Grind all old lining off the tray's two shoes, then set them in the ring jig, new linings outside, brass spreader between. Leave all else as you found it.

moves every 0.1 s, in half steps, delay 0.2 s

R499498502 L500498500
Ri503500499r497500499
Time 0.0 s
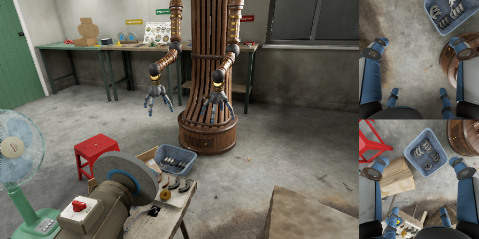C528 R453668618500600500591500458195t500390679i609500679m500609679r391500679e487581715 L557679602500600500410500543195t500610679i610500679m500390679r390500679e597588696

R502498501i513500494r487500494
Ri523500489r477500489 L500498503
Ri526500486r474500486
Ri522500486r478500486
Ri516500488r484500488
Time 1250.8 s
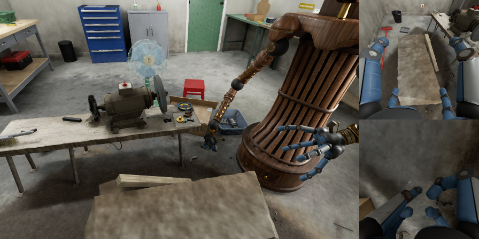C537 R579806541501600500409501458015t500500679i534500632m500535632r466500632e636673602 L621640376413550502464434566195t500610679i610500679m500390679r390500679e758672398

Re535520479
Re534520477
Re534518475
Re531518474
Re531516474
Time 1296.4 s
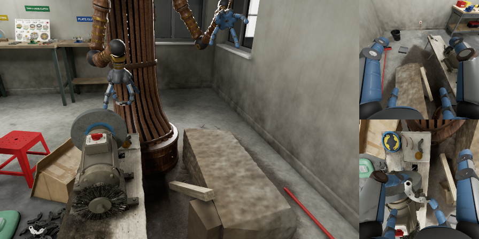C526 R423617546498600506585505448087t500447678i629500671m501554679r384500677e368576623 L570529586497550413434434465195t500610679i610500679m500390679r390500679e550562723

R460488472505442496500e436474460
R455486470505434496500e433470459
R452488463507430495500e434464450
R453490449511430494500e436458439
R466494434511448496500e457462426
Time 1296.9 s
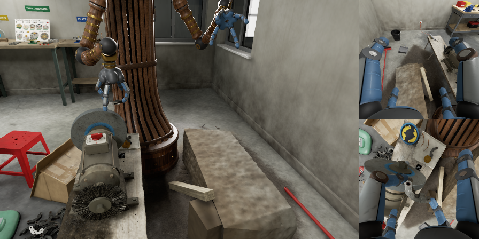C526 R411613539497599511600503502087t500447678i629500671m501554679r384500677e353569610 L570529586497550413434434465195t500610679i610500679m500390679r390500679e550562723

R485502420508474499500
R497508413507490502500
R501510412507496502500e487452404
R502510409507500502500e472430391
R502516414505502502500e473422395
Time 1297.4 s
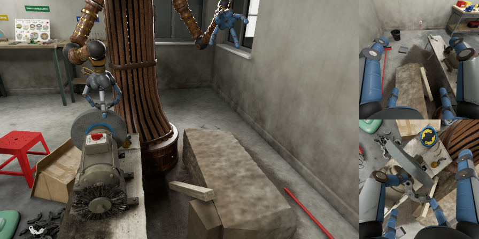C526 R406614518494598520596499529087t500447678i629500671m501554679r384500677e349558585 L570529586497550413434434465195t500610679i610500679m500390679r390500679e549562723

R503524424503502503500m499458483e483428410
R502532448e487444438
R502536478500502500500e490472474
R507530491e497492493
R517516487
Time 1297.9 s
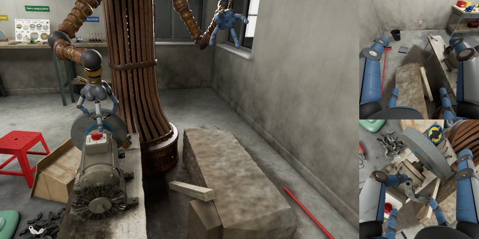C526 R407621501493596525596500529087t500447678i629500671m499554679r384500677e347542562 L570529586497550413434434465195t500610679i610500679m500390679r390500679e549562723

R519504478
R517502472
R510502469
R502504467
R497502469
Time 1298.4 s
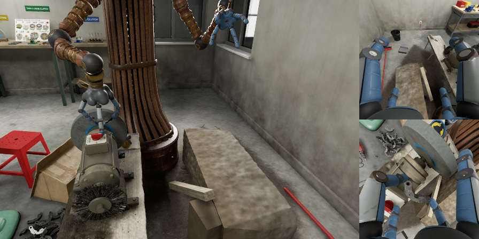C526 R410621496493597525596500528087t500447678i629500671m499554679r397499681e351540557 L570529586497550413434434465195t500610679i610500679m500390679r390500679e549562723

R493496477
R491480486498502501500
R491462493
R477466496
R449488496
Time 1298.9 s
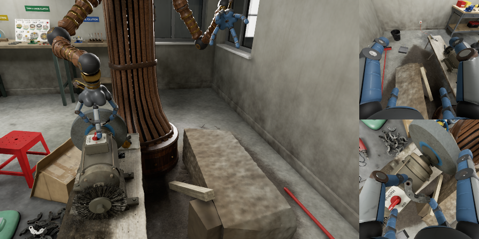C526 R408617491493597524596500528087t500447678i629500671m499554679r385500677e351537554 L570529586497550413434434465195t500610679i610500679m500390679r390500679e549562723

R451502495
R477502496
Rm502458483
hold
hold
